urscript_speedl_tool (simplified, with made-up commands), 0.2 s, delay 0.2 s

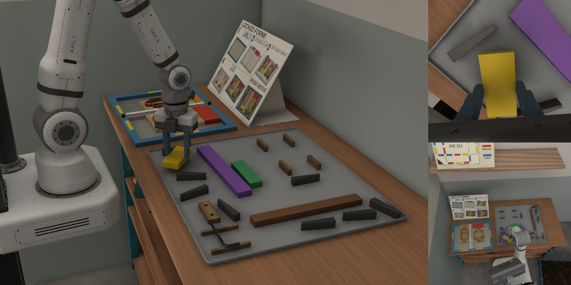R -108 643 1286, -1 100 0, 95 1 -32, 47. Base. Camera 692, 0 43 90, 100 1 0

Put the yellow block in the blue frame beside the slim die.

speedl(in_tool([0.165, -0.130, -0.040, -0.01, 0.00, -0.29]), a=5)
rq_move(159)
set_base([0.000, 0.000, 0.00])
